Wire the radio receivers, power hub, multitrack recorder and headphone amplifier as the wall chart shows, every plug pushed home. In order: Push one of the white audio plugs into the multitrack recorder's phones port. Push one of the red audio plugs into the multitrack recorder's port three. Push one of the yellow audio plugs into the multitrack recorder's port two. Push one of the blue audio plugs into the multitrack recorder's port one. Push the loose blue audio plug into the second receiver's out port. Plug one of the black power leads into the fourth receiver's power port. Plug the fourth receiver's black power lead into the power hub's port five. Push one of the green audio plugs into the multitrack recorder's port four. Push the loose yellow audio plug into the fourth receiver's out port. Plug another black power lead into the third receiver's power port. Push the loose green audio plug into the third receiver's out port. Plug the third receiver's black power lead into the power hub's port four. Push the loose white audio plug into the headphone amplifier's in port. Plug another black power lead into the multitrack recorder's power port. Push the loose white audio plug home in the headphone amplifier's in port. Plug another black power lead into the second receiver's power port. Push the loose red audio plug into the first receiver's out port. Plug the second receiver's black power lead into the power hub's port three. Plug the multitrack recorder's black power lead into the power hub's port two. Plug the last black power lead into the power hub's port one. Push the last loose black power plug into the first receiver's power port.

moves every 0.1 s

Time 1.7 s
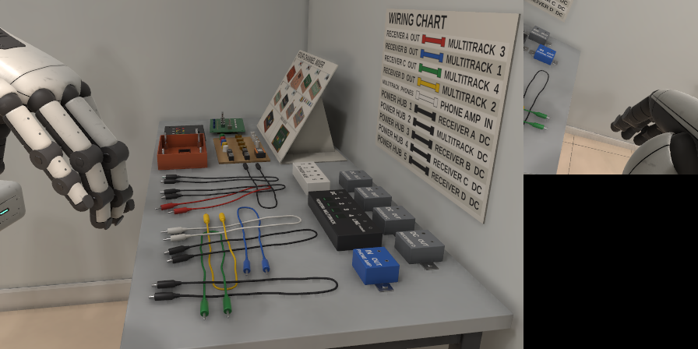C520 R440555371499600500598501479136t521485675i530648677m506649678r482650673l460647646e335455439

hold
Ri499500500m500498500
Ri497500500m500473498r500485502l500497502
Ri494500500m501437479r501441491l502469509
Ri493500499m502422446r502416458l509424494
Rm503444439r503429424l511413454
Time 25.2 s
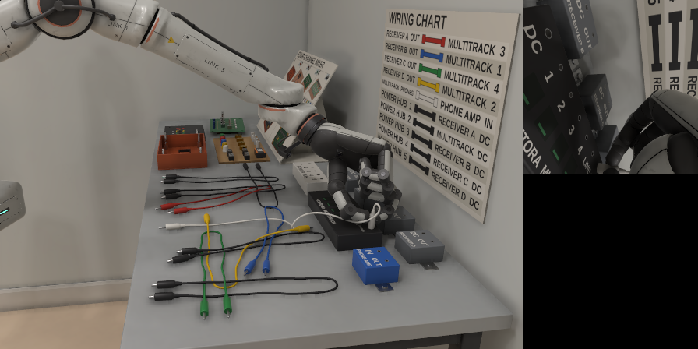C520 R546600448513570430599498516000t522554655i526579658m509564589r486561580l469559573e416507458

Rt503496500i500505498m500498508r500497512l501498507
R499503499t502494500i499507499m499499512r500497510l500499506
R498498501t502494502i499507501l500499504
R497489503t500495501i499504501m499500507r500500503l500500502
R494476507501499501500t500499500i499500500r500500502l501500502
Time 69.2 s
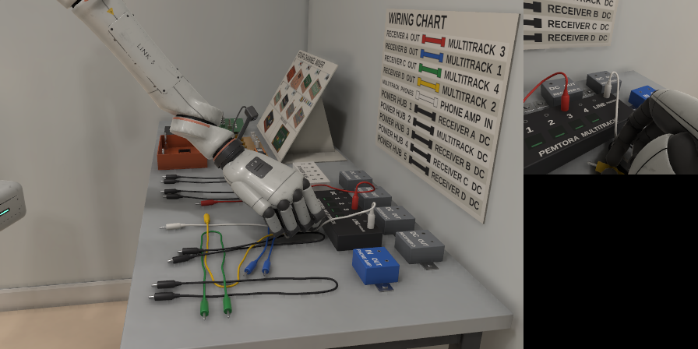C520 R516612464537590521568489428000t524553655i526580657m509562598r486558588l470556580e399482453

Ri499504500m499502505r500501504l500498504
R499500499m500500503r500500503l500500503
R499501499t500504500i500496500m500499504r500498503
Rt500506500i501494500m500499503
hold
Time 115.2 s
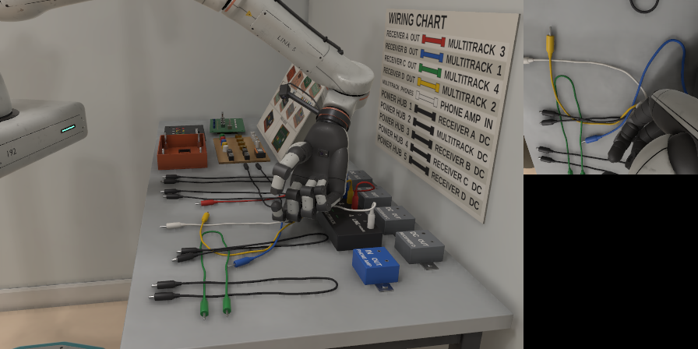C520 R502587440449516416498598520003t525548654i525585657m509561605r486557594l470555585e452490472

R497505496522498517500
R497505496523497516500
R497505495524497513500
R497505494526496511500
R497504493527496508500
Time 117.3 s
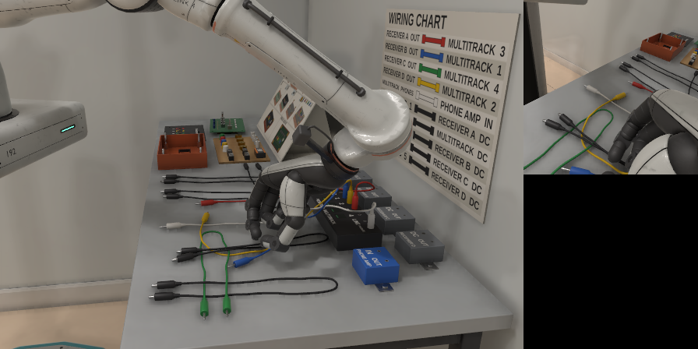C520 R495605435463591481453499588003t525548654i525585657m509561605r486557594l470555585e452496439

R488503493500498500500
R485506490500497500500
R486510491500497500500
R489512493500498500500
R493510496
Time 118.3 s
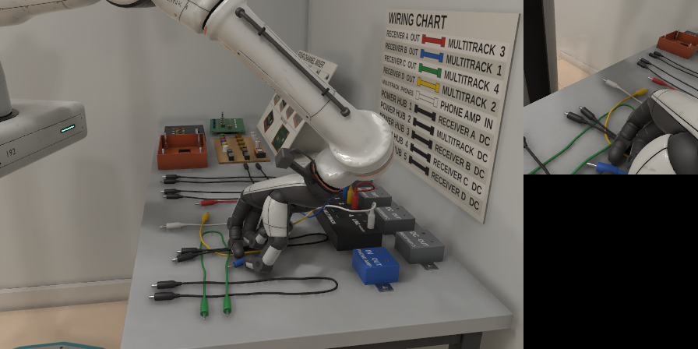C520 R488611430463591479449499586003t525549655i525585657m509561605r486557594l470555585e451494437

Rt500504500
Rt500504500i501495500
Rt500503500i500495500
Rt500503500i500495500
Rt500500499i500499499
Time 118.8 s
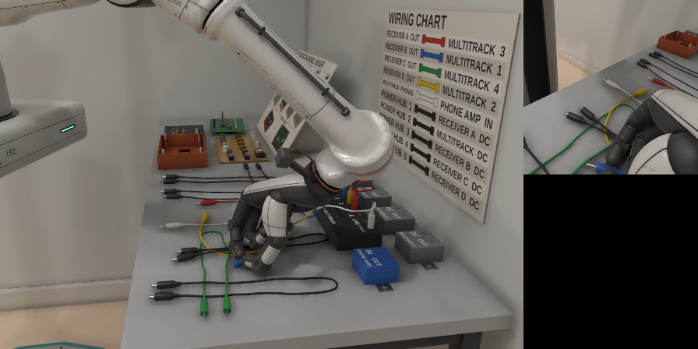C520 R488611430463591479449499586000t524553655i526579658m509561605r486557594l470555585e451494437

Rt500502497i500497497m500500496r500500497l500501497
Rm500499495r500500496l501500496
R499498500t501505498i501496498r500500496l501501496
R499495500m500500495r500500496l501501496
R499490500m500500495r500500496
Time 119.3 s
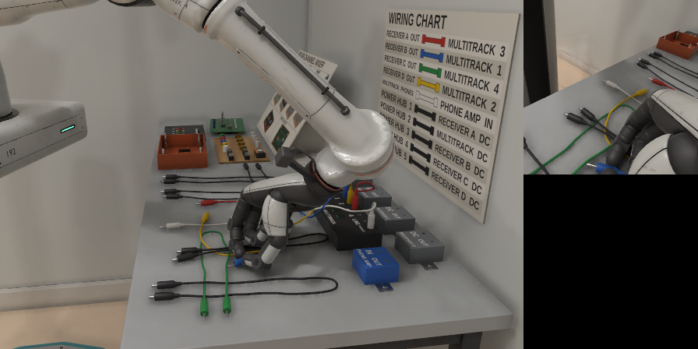C520 R488610430463591479449499586000t525552654i526579657m509561600r486557589l470556580e451494437

R499487500t500504499r500501496l500501497
R499491500m500500496r500501496l500501497
hold
Rm500501497r500501497l500501497
hold
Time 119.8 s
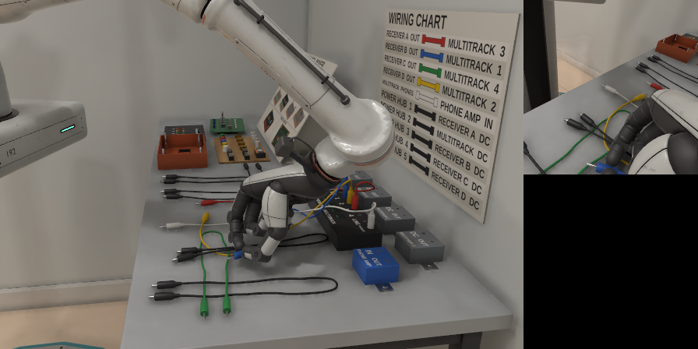C520 R488607430464591479449499586000t525552655i526579657m509561594r486558584l470558576e451491437

Rt500504498m500502498r500502498
R499498500t500505498i500495498
R499494500t501509496i501491496m500501500
R500489501499500499500t501512494i502489494m500500499r499501499
R502482506496500496500r499501498l500501499
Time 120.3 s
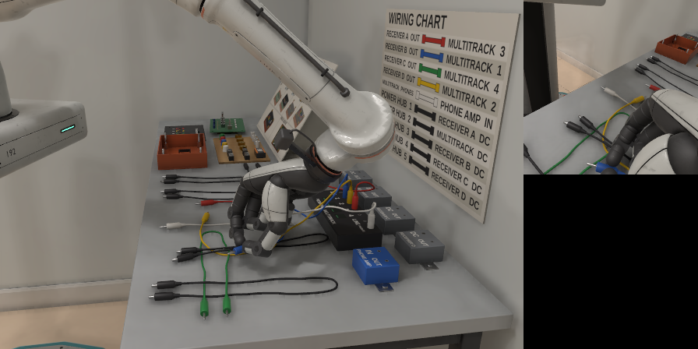C520 R489604431465591478449501586000t525553655i526579657m509563591r486560581l469558574e450489438

R504477512492500491500i502488493m500501498
R506477517490499485500l500501499
R506480519489498481500i502488494m500501498r500501499
R506482520489496479500
R506483521489493476500
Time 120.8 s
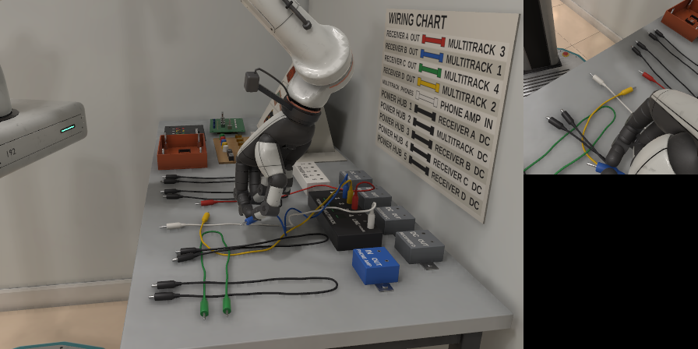C520 R494594439495590458451535580000t525553655i526578657m510564589r486561580l469560573e441462449

R506485521488491474500
R506487521486488474500
R506488519485487476500
R505490518485488479500
R505492517486490482500
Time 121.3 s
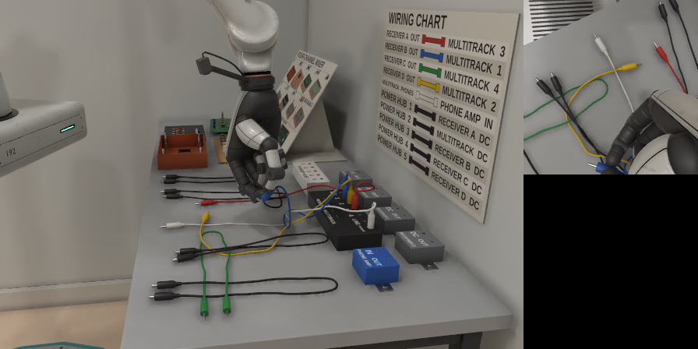C520 R500587449542567439461574555000t525553655i526578657m510564589r486561580l469560573e424442464

R505494515487492486500
R505494513487495489500
R507496513485500490500
R509496513482504490500
R512496515479506486500
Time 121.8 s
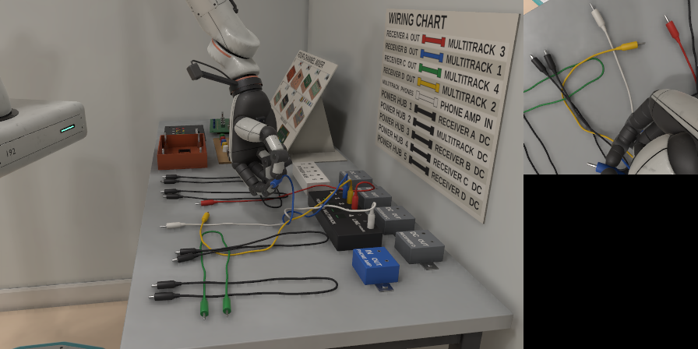C520 R504584455553541426475591533000t525553655i526578657m510564589r486561580l469560573e424443476

R516495517478507482500
R519496519479508477500
R523496520480508472500
R526496521484507467500
R527497520490505465500
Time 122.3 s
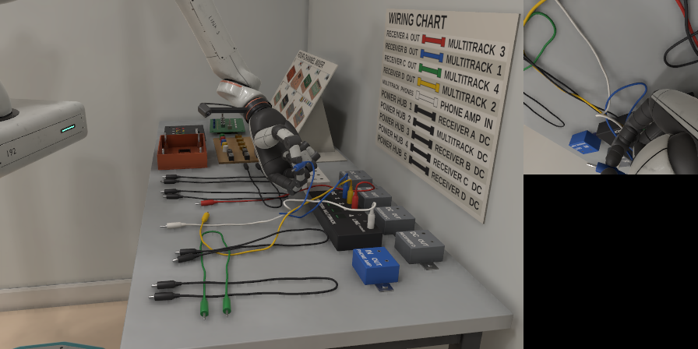C520 R517579465544486412527596498000t524553655i526578657m510564589r486561580l469560573e434465496

R528497518496503464500
R530497517502501464500
R531496516509498466500
R531495516515495468500
R530494515520493472500
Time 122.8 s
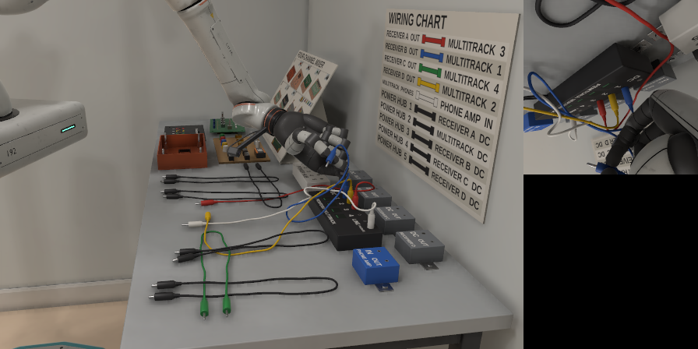C520 R533577475530478407579561510000t524553655i526578657m510564589r486561580l469560573e439481502

R530493515525491477500
R531493514529490481500
R531494513531489486500
R531499512532488492500
R530504511533488496500
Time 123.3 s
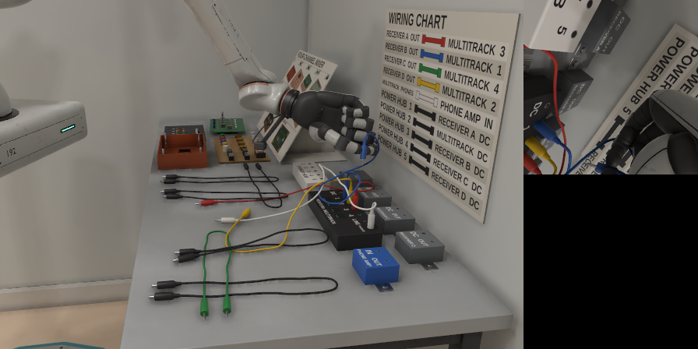C520 R549577483543515411586524545000t524553655i526578657m510564589r486561580l469560573e438472495

R528511507533488500500
R524518504530489504500
R520521501525491505500
R516521499518493505500
R511516497511496503500
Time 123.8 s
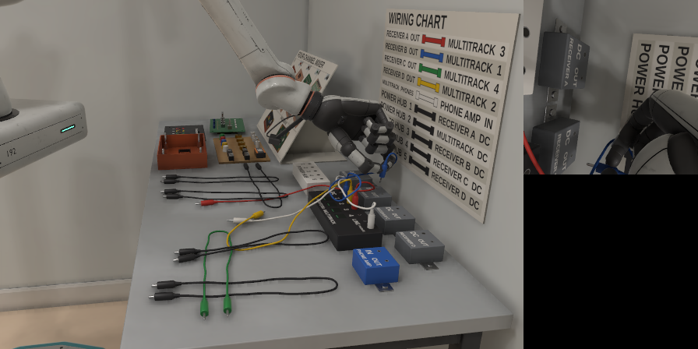C520 R562591488552558438576501565000t524553655i526578657m510564589r486561580l469560573e441468483

R507509497505498501500
R504504498
hold
hold
hold
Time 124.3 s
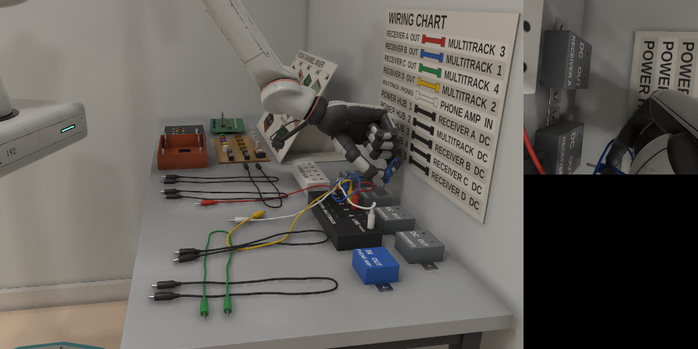C520 R563593488553560440575500566000t524553655i526578657m510564589r486561580l469560573e443470482

hold
hold
hold
hold
hold
R501503498505500503500t502514493i503486492l501500499
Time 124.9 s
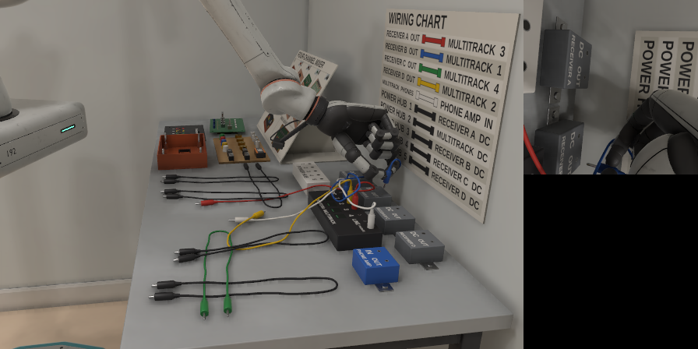C520 R563593488553561441575500566000t524553655i526578657m510564589r486561580l469560573e443470482

R502507496509499506500t502516492i503485491
R502507496506499505500
R501505498
R499502499501500500500
R498500497
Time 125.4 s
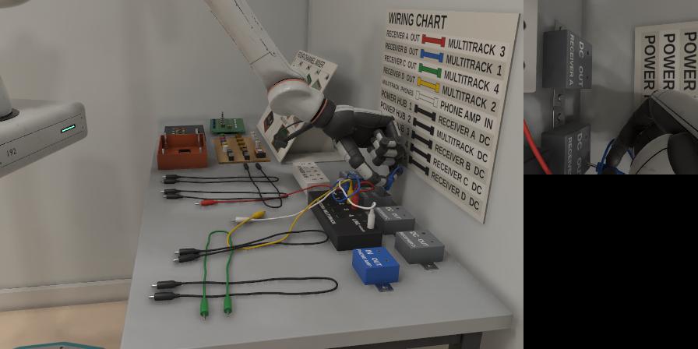C520 R564597487549568446575499566000t524553655i526578657m510564589r486561580l469560572e444471479

R499500498
R500500501
R499500500
R497501499
R497501499
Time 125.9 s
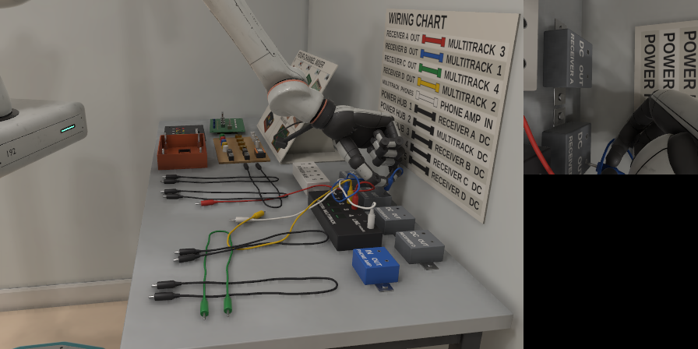C520 R564597487549568446575499566000t524553655i526578657m510564589r486561580l469560572e444471479

R498501502
R497501503
R495501503
R494502503498500498500
R494502503496500496500
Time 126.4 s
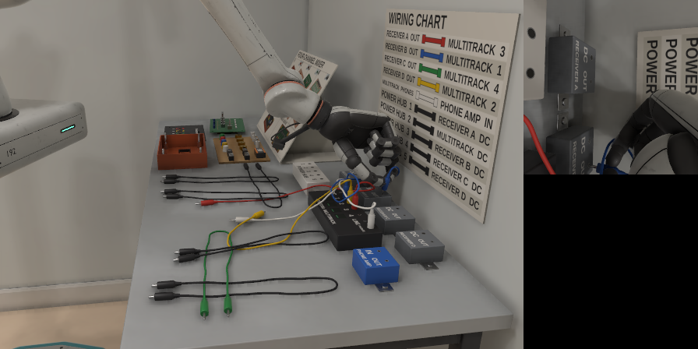C520 R563597488551566445575498566000t524553655i526578658m510564589r486561580l469560572e444471480

R494500502495500495500
R493501502495501496500
R495502502
R496502500498500499500
R497501499499500500500
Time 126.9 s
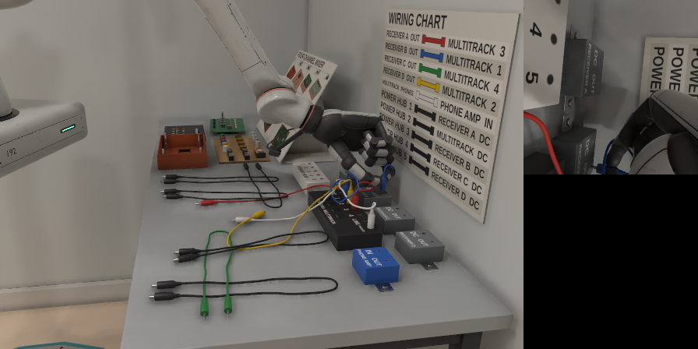C520 R562597489554560441575498566000t523553655i526579658m510564589r486561580l469560572e444473483

hold
hold
hold
hold
R497502498t504519490i504481489m500500501l500499501
R496504498t505528483i506473481
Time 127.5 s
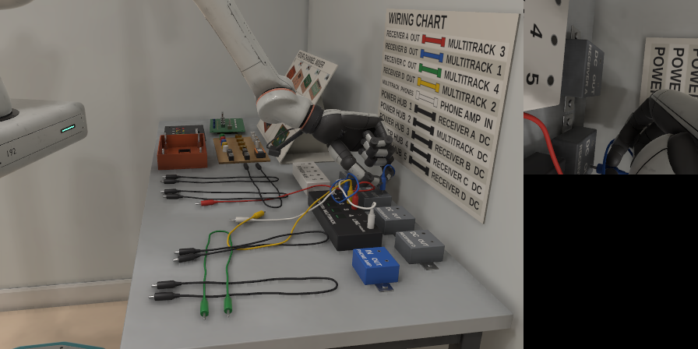C520 R561598489554560440575498566000t523553655i526578657m510564589r486561580l469560572e444473483

R496507498t506530481i507471479
R495510498t506531481l501500500
R495511497
R494511497i507470479m500500499
R494512497
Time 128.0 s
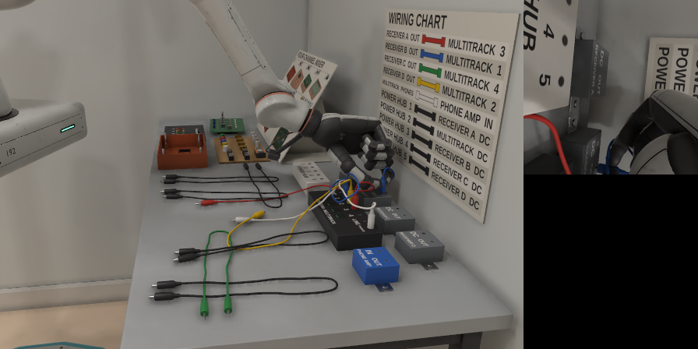C520 R561599489554560441575498566000t522554655i526579658m510564590r486561580l469559573e444475483

R495512498
hold
R494508497
hold
R495507498
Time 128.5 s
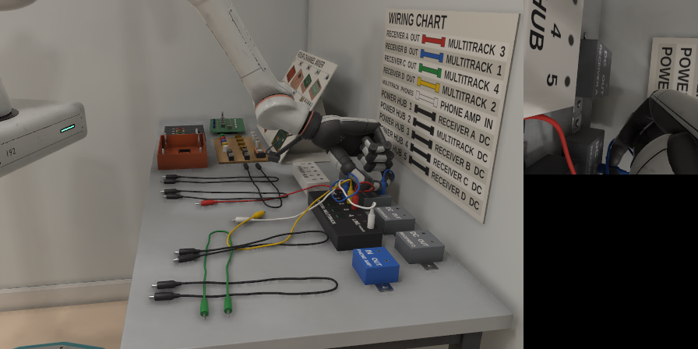C520 R561600489554560441575497566000t522555655i526580659m510564589r486561580l469559573e445475483

R496503498
R497499499
R498496499
R498494499
hold
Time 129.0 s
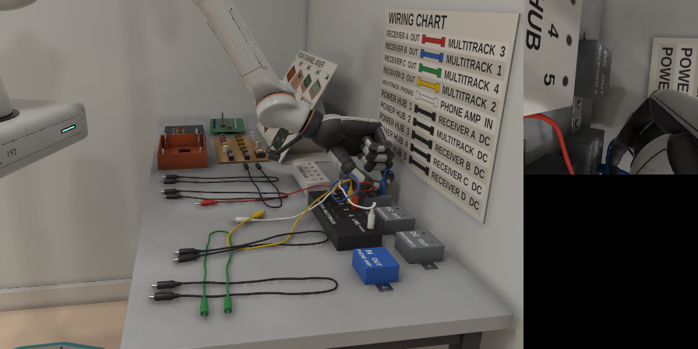C520 R561600489553560441575499566000t523555655i526579659m510564589r486561580l469559573e444475483

R499494499t506531480i507468477
hold
hold
R497501499
R497507498
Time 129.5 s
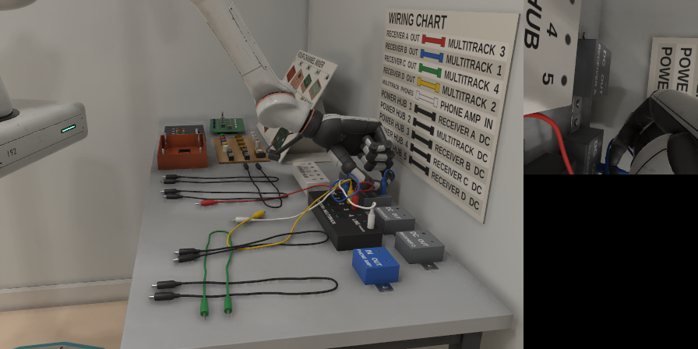C520 R561600489554560440575499566000t523555656i526580659m510564589r486561580l469559573e444475483

R497508498
R497507498t507530480
R498504499t505522486i505476483m500499504r500499502l501499502
R498502499t503506494i502492492m499497510r500495505l501497508
R498502499t502495499i499504497m499499510r500497512l501498506
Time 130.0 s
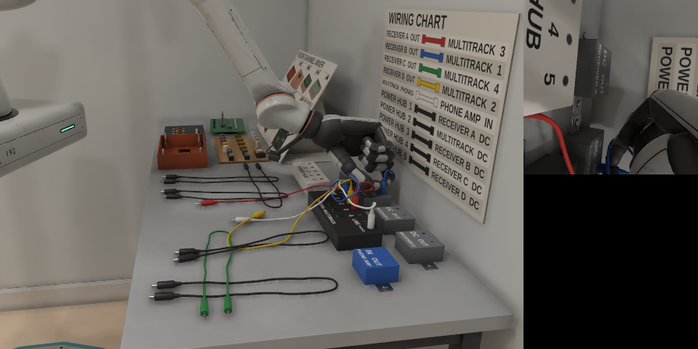C520 R561600489554560441575498566000t522555655i526579658m509563593r486559582l469557575e445475483

R498501499t502493500i499506498m500497508r500498510l501498509
R496496501t502493501i499506500m500500503
R495488502t500496501i499505501m500500503r500500503l501499504
R490477505t500499500m500500503r500500502l500500502
R485467506499500502500m500500503
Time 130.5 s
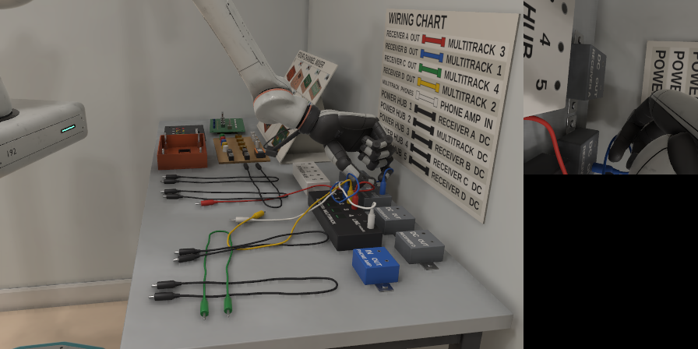C520 R560598490554560441575499566005t524547655i525586657m509561601r486557593l470555584e442471484

R479457501498500506500t500501500i500499500m500500503
R474453494496501509500t500497500i500502500
R471460486495501512500t500492500i499507500m500501502
R470470481496501514500t499486502i498512500
R472481479497501514500t498484506i497515506
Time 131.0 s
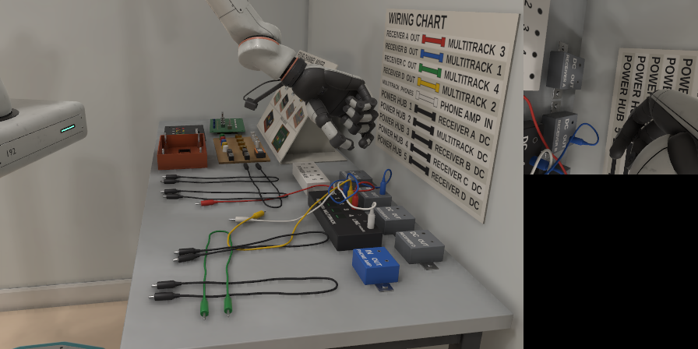C520 R545576486544564437573515566016t524540655i524594657m509562605r486557594l469555585e429449480

R475488481497501514500t495484514i497516516
R477494484497501513500t498485518i499512518
R479496485498500513500t502491514i500506512
R481498486499500512500t502496507i500505506
R483498487500500511500t500500502
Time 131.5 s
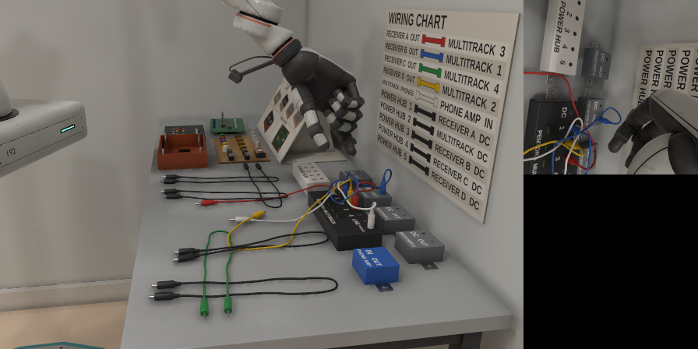C520 R533573478529570434567534566046t523520676i522612677m509562605r486557594l469555585e422442475

R483499488500500512500t499499501
R484499487501500513500t499498501
R484499487501499513500
R483499486502498514500
R481498485503498516500
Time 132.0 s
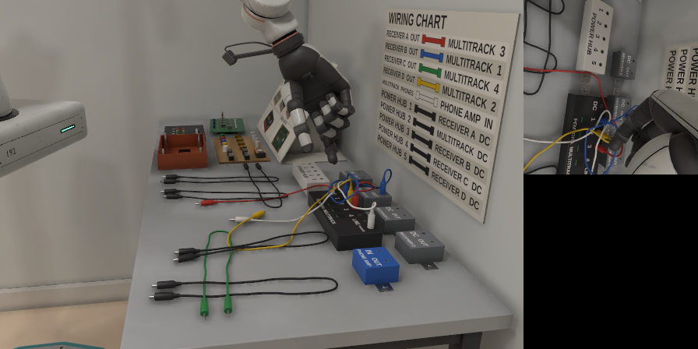C520 R523573471514575435556548568048t521519677i521615678m509562605r486557594l469555585e421440471

R479498483504497518500
R476499481506496520500
R473499477509496523500
R471499475512494524500
R468499473514493524500
